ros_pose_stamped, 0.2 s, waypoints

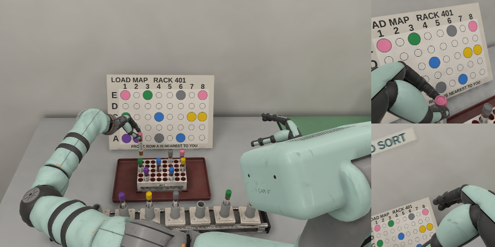R 412 46 392, 30 88 -37, 95 -26 16, 81, tips 13 -10 103, 18 89 104, 3 90 105. L 554 414 188, 12 -62 -77, -98 -20 0, 5, tips 13 -25 105, 13 -49 106, 6 -37 54. Camera -219 154 883, 78 10 -62, 17 -98 5
right_pose: {position: {x: 0.4118, y: 0.0456, z: 0.3917}, orientation: {x: -0.628, y: -0.537, z: -0.484, w: 0.288}}
right_gripper: {position: 0.0806}
right_thumb: {thumb_x: 0.0126, thumb_y: -0.0103, thumb_z: 0.1033}
right_index: {index_x: 0.0178, index_y: 0.0890, index_z: 0.1043}
right_middle: {middle_x: 0.0034, middle_y: 0.0896, middle_z: 0.1053}
left_pose: {position: {x: 0.5544, y: 0.4138, z: 0.1879}, orientation: {x: 0.730, y: -0.594, z: 0.260, w: 0.214}}
left_gripper: {position: 0.0046}
left_thumb: {thumb_x: 0.0128, thumb_y: -0.0254, thumb_z: 0.1047}
left_index: {index_x: 0.0132, index_y: -0.0487, index_z: 0.1059}
left_middle: {middle_x: 0.0057, middle_y: -0.0367, middle_z: 0.0540}

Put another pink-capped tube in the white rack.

right_pose: {position: {x: 0.4116, y: 0.0458, z: 0.3917}, orientation: {x: -0.628, y: -0.537, z: -0.484, w: 0.288}}
left_pose: {position: {x: 0.5551, y: 0.4141, z: 0.1622}, orientation: {x: 0.731, y: -0.594, z: 0.260, w: 0.212}}
left_gripper: {position: 0.0000}
left_thumb: {thumb_x: 0.0137, thumb_y: -0.0345, thumb_z: 0.1021}
left_index: {index_x: 0.0145, index_y: -0.0394, index_z: 0.1029}
left_middle: {middle_x: 0.0056, middle_y: -0.0366, middle_z: 0.0538}
